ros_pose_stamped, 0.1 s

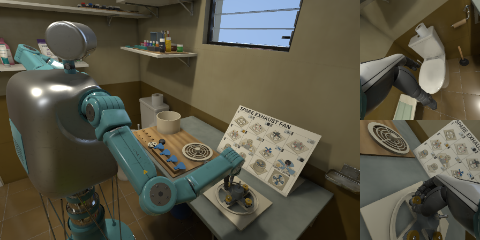R 418 -537 45, -1 -1 -100, 98 19 -1, 21, tips 15 29 123, 24 65 125, 7 64 124. L 365 446 157, 0 0 -100, -91 -42 0, 96, tips 15 12 123, 21 -106 124, 4 -106 125. Base. Camera -194 -767 627, 69 59 -42, 66 -75 4
right_pose: {position: {x: 0.4178, y: -0.5367, z: 0.0451}, orientation: {x: -0.637, y: -0.771, z: 0.005, w: 0.002}}
right_gripper: {position: 0.0211}
right_thumb: {thumb_x: 0.0148, thumb_y: 0.0286, thumb_z: 0.1230}
right_index: {index_x: 0.0236, index_y: 0.0649, index_z: 0.1248}
right_middle: {middle_x: 0.0066, middle_y: 0.0645, middle_z: 0.1241}
left_pose: {position: {x: 0.3651, y: 0.4463, z: 0.1568}, orientation: {x: 0.844, y: -0.537, z: 0.002, w: 0.001}}
left_gripper: {position: 0.0960}
left_thumb: {thumb_x: 0.0152, thumb_y: 0.0119, thumb_z: 0.1231}
left_index: {index_x: 0.0212, index_y: -0.1056, index_z: 0.1243}
left_middle: {middle_x: 0.0041, middle_y: -0.1062, middle_z: 0.1253}
base: {forward: 0.0000, left: 0.0000, turn_left: 0.000}

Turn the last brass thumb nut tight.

right_pose: {position: {x: 0.4185, y: -0.5358, z: 0.0461}, orientation: {x: -0.448, y: -0.894, z: 0.001, w: 0.001}}
right_gripper: {position: 0.0231}
right_thumb: {thumb_x: 0.0158, thumb_y: 0.0276, thumb_z: 0.1240}
right_index: {index_x: 0.0236, index_y: 0.0659, index_z: 0.1248}
right_middle: {middle_x: 0.0066, middle_y: 0.0655, middle_z: 0.1251}
left_pose: {position: {x: 0.3655, y: 0.4462, z: 0.1567}, orientation: {x: 0.844, y: -0.537, z: 0.001, w: 0.001}}
